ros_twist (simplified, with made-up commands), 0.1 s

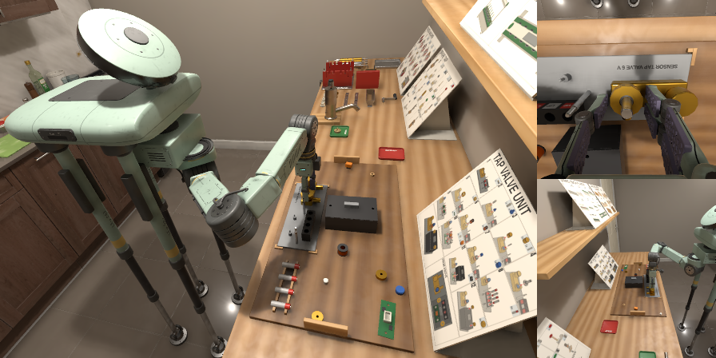R 565 77 69, 0 0 -100, 3 100 0, 51. Base. Camera 723 -694 727, -28 75 -60, 96 26 -12

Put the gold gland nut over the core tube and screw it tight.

twist: {linear: {x: 0.000, y: 0.000, z: 0.000}, angular: {x: -0.01, y: -0.01, z: 2.06}}
gripper: {position: 0.051}
cmd_vel: {linear: {x: 0.000, y: 0.000}, angular: {z: 0.00}}
